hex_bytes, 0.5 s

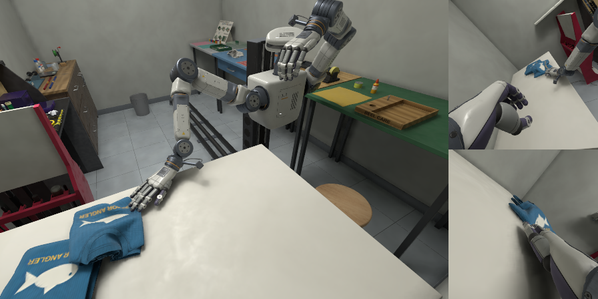R -267 607 519, -25 90 -35, -47 -43 -77, 29, tips 55 104 74, 27 143 97, 4 153 102, -17 144 99, -40 123 85. L 193 218 699, -18 97 -17, 74 25 63, 22, tips 15 -28 124, 21 -66 125, 4 -65 125, -13 -67 121, -28 -68 109. Base. Camera 1362, -3 58 81, 100 5 0

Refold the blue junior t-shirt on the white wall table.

86C73479C80E8077E9B2D8008008008008157FA8008008007F8803804800800800800800800800800800C2F800800800800800800800800800800800800800800800800800800
